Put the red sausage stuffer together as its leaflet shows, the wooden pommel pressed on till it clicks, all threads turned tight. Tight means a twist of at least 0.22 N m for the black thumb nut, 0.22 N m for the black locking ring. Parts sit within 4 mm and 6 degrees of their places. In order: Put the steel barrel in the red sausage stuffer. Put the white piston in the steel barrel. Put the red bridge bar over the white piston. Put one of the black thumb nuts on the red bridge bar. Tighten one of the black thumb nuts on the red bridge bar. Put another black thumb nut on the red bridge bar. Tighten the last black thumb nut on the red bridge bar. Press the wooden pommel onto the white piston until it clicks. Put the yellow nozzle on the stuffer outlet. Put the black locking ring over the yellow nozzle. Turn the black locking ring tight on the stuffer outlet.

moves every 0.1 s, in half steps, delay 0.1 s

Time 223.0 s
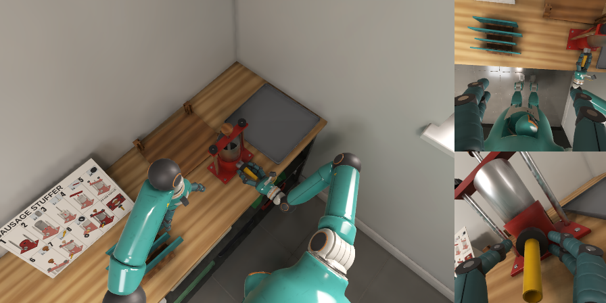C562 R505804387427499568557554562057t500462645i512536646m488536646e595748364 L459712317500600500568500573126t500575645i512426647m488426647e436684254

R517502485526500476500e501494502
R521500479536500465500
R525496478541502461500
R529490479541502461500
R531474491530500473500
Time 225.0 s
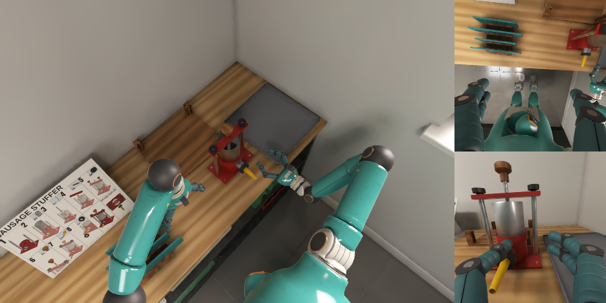C562 R527785391427500568568500573057t500462645i512537646m488536646e610722357 L459712317500600500568500573126t500575645i512426647m488426647e436684254

hold
hold
hold
hold
hold
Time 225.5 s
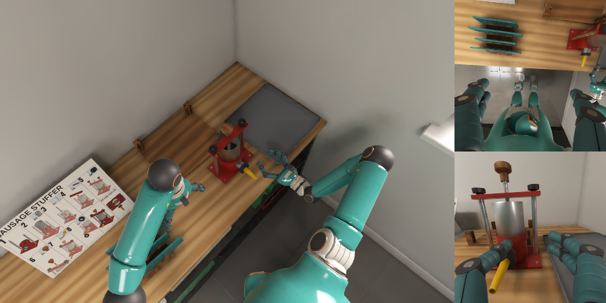C562 R527785391427500568568500573057t500462645i512537646m488536646e610722357 L459712317500600500568500573126t500575645i512426647m488426647e436684254

done
